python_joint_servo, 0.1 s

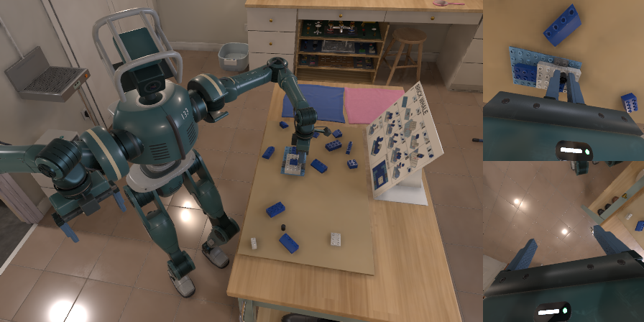R joints -5 127 34 101 -47 104 -150, 339 -340 378, 0 0 -100, 0 100 0, 110. L joints 85 86 -90 116 -92 86 65, 362 403 71, 0 0 -100, 58 -82 0, 15. Torso joints 392. Base. Camera 913 -365 1008, -54 45 -71, 68 74 -5
right.servo_j([-0.088, 2.209, 0.593, 1.771, -0.827, 1.822, -2.616])
right.gripper.move(0.110)
left.servo_j([1.483, 1.493, -1.570, 2.019, -1.611, 1.494, 1.141])
left.gripper.move(0.015)
torso.move(0.392)
base.move(0.000, 0.000, 0.000)

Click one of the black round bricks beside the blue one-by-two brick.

left.servo_j([1.468, 1.495, -1.578, 2.023, -1.623, 1.474, 1.145])
left.gripper.move(0.000)
